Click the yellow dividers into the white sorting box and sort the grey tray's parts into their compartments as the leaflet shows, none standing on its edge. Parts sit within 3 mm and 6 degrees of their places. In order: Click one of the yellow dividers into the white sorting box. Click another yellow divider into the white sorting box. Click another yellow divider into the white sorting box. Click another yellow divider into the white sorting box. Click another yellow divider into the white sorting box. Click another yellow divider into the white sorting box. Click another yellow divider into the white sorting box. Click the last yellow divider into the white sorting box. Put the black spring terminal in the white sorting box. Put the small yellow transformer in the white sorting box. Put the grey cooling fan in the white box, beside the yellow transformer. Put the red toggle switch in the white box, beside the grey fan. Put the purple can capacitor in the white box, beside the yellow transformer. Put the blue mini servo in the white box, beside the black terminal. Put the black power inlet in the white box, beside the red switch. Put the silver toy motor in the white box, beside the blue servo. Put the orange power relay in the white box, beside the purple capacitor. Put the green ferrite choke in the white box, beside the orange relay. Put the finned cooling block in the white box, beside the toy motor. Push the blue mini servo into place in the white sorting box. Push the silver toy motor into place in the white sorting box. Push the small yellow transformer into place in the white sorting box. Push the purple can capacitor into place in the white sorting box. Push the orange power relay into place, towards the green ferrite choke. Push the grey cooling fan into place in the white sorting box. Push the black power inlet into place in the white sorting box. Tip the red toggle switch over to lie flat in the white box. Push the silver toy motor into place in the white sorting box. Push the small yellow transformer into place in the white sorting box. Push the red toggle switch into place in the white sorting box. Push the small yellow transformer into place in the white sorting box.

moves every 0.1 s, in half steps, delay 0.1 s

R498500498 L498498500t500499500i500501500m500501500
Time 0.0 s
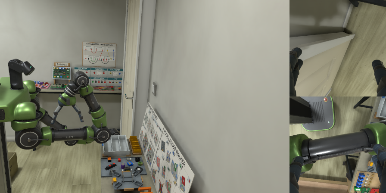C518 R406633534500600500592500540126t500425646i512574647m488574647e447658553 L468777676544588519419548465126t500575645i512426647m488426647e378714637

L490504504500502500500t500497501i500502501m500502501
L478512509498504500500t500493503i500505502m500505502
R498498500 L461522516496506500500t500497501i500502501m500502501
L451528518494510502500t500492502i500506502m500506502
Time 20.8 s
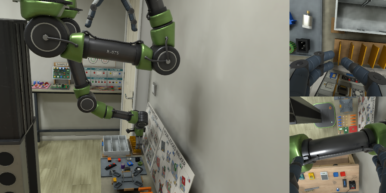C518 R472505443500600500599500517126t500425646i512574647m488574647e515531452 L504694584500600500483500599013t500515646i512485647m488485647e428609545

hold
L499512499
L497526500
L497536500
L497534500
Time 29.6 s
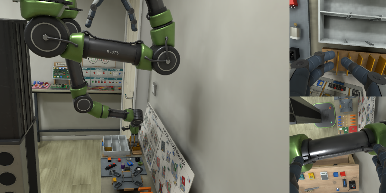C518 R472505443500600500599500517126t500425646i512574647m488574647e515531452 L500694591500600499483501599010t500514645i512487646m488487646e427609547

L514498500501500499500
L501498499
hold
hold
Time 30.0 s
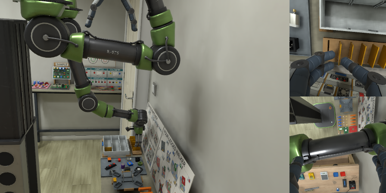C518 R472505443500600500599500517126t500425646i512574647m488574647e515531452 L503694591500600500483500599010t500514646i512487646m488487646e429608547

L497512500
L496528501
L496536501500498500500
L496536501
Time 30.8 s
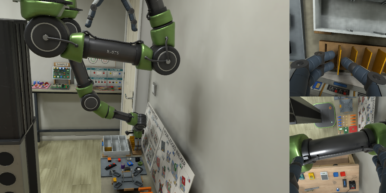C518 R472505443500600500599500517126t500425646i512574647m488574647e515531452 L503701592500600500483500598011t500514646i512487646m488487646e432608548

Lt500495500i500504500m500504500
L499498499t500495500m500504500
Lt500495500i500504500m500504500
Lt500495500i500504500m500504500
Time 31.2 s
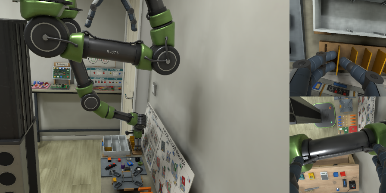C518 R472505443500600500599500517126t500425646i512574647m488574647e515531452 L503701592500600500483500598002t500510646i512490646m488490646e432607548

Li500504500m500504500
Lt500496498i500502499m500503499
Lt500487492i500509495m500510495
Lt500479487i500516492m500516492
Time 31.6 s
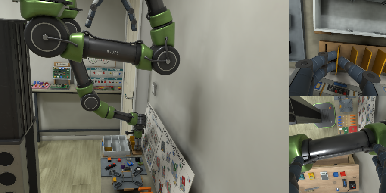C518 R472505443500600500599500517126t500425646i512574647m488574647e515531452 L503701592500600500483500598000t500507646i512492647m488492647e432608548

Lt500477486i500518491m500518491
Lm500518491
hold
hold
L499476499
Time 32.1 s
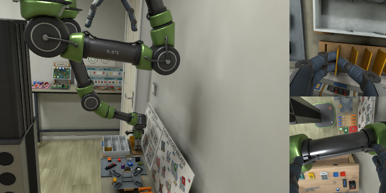C518 R472505443500600500599500517126t500425646i512574647m488574647e515531452 L503701592500600500483500598000t500506644i512492646m488493646e432607548

L494456500
L472442497497500497500
L442444496494500494500
L407462495491500489500
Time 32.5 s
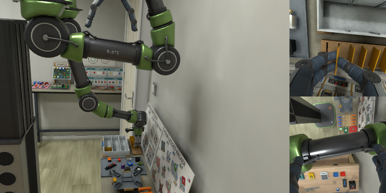C518 R472505443500600500599500517126t500425646i512574647m488574647e515531452 L500694591501600499483501598000t500506644i512492646m488493646e423610546

L383482494490500487500
L373498492489502486500
L378502492489502486500
L401502495491500489500
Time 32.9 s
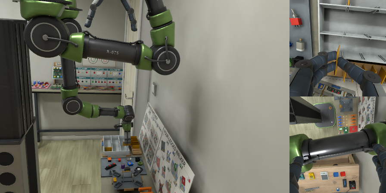C518 R471505443500600500599500517126t500425646i512574647m488574647e515531452 L480691590509599492484509598000t500505644i512492646m488493646e402611537

L428500496493500493500
L459500496
L480500497499500499500t500479488i500518491m500518490
hold
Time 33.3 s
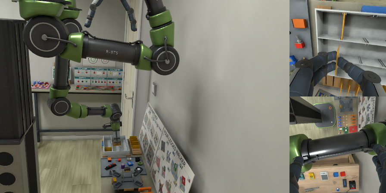C518 R472505443500600500599500517126t500425646i512574647m488574647e515531452 L469691589513598488484514598000t500505644i512492646m488493646e395610532

L497500500
hold
hold
L497504500504500501500
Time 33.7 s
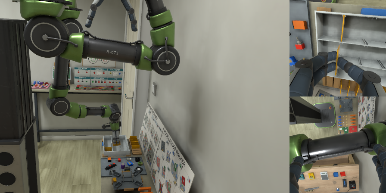C518 R472505443500600500599500517126t500425646i512574647m488574647e515531452 L468691590513598488484514598000t500506644i512493646m488493646e395610531

L497508500508502500500
L497510500
L496510499
L496506499
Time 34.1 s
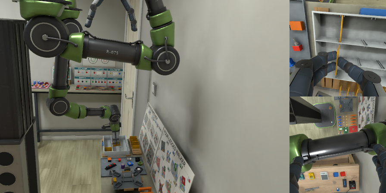C518 R472505443500600500599500517126t500425646i512574647m488574647e515531452 L468693590513599492485510598000t500506644i512493646m488493646e394610531

L493504499
L494504500500500503500
L499506499500500508500
L503510500499500513500
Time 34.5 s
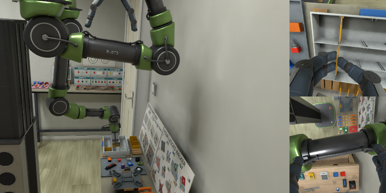C518 R472505443500600500599500517126t500425646i512574647m488574647e515531452 L467694590513599492485510598000t500506644i512492646m488493646e394610531

L503512500497500514500
L504512501499500513500
L504510501497500511500
L503508500497500509500
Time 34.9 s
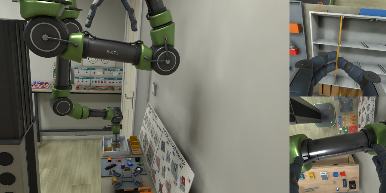C518 R472505443500600500599500517126t500425646i512574647m488574647e515531452 L468696590504599491484510598000t500506644i512492646m488493646e399611535

L500504500499500504500
hold
hold
L500500500
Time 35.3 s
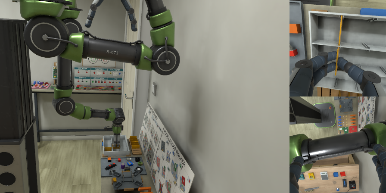C518 R472505443500600500599500517126t500425646i512574647m488574647e515531452 L468697590501599490484510598000t500506644i512492646m488493646e400611536

L500508500
L500516500
L499524499t500480489
L499526499
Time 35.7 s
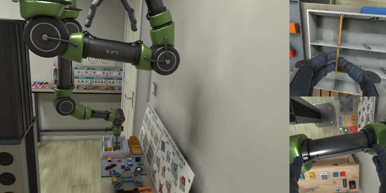C518 R472505443500600500599500517126t500425646i512574647m488574647e515531452 L469700590501599490484510598000t500506644i512493646m488493646e401611536

L497522500
L497518500
L497516500
L499518499
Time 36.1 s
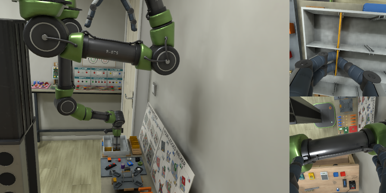C518 R471505442500600500599500517126t500425646i512574647m488574647e515531452 L469702590501599490484510598000t500505644i512493645m488493645e402611537

hold
L499514499t500484491i500513494m500513494
L499508499t500494497i500505498m500505498
L499502499t500501500i500499500m500499500
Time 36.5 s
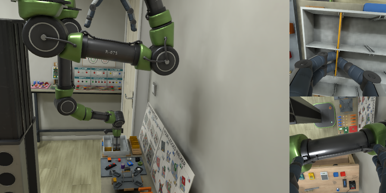C518 R471506443500600500599500517126t500425646i512574647m488574647e515531452 L469702590501600490484510598000t500505644i512492645m488492645e403611537

L499498499t500502500i500498500m500498500
L499492499t500503500i500497500m500497500
L499476499t500503500
L503460500
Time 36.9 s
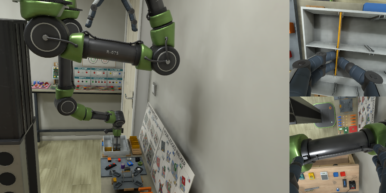C518 R472505443500600500599500517126t500425646i512574647m488574647e515531452 L469702590501599490484510598002t500508644i512489646m488489645e402612537

L533458507503500500500t500504500
L567468515507500501500t500504501i500499501m500499501
L596480522510500501500t500504501
L610490525510500501500i500499501m500499501
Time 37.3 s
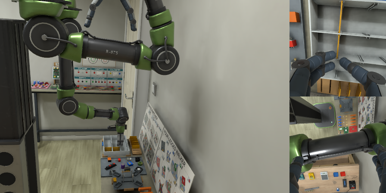C518 R471505443500600500599500517126t500425646i512574647m488574647e515531452 L479695592501600493484507598008t500513645i512488646m488488646e408612540

L612496526508500500500i500499500m500499500
L603496523508498500500t500501501m500499500
L581496518
L558494512506500500500
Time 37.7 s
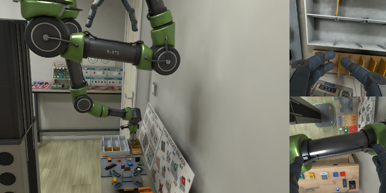C518 R472505443500600500599500517126t500425646i512574647m488574647e515531452 L498695597500600498483502599010t500514645i512487646m488487646e426609548

L533496507
hold
hold
hold
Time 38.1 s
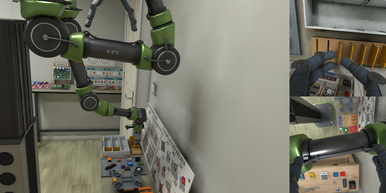C518 R472505443500600500599500517126t500425646i512574647m488574647e515531452 L502694598500600500483500599011t500515646i512487646m488487646e430608549

hold
L497512500
L496526501
L494536503
L494534503
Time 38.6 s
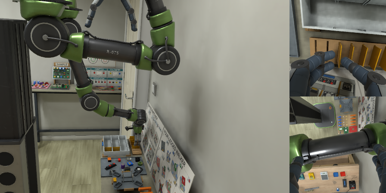C518 R472505443500600500599500517126t500425646i512574647m488574647e515531452 L502698598500600500483500599011t500515646i512487646m488487646e432607550

L496524501
hold
hold
Lt500495500i500504500m500504500
